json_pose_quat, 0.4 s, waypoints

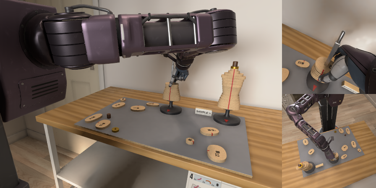R 595 -247 153, 2 37 -93, 100 -7 0, 40, tips 13 3 105, 12 75 105, 5 37 60, -8 34 52, -18 33 47. Base. Camera -207 -421 360, 87 37 -31, 39 -92 -1
{"arm": {"position": [0.595, -0.247, 0.153], "rotation": [0.130, -0.718, -0.670, -0.138], "gripper": 0.040, "thumb": [0.013, 0.003, 0.105], "index": [0.012, 0.075, 0.105], "middle": [0.005, 0.037, 0.060], "ring": [-0.008, 0.034, 0.052], "little": [-0.018, 0.033, 0.047]}, "base": [0.000, 0.000, 0.000]}

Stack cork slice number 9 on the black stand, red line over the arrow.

{"arm": {"position": [0.574, -0.307, 0.168], "rotation": [0.130, -0.692, -0.698, -0.131], "middle": [0.005, 0.036, 0.062], "ring": [-0.008, 0.035, 0.055], "little": [-0.018, 0.033, 0.049]}}
